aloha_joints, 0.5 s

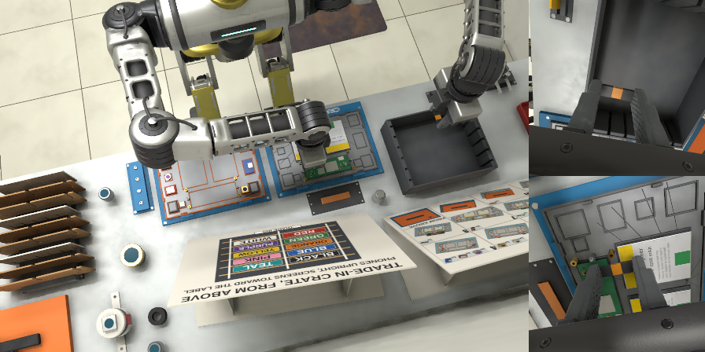R joints 103 -1 -99 91 -77 81 0, 359 89 31, 0 1 -100, -100 1 0, 33. L joints 125 81 -110 110 -80 102 -62, 362 395 99, 0 0 -100, 100 -1 0, 33. Torso joints 232. Base. Camera 668 -67 989, -29 5 -96, 25 97 -2
[2.190, 1.418, -1.928, 1.923, -1.399, 1.778, -1.074, 0.30, 1.805, -0.015, -1.720, 1.594, -1.339, 1.410, 0.008, 0.30, 0.232, 0.000, 0.000, 0.000]

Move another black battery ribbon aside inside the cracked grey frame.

[2.190, 1.418, -1.928, 1.923, -1.399, 1.778, -1.074, 0.27, 1.808, 0.133, -1.737, 1.771, -1.364, 1.391, 0.035, 0.27, 0.232, 0.000, 0.000, 0.000]
